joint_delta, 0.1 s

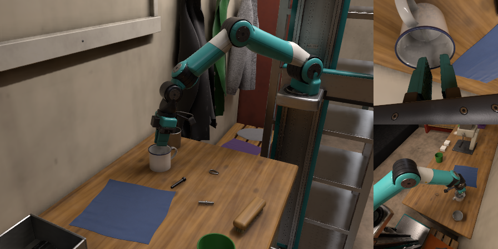R joints 44 59 77 -5 31 -1, 680 -504 116, 21 -11 -97, 63 77 5, 16. Torso joints 826. Camera 1586 52 671, -81 -41 -42, -45 89 2

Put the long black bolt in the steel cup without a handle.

R485469552487451738514
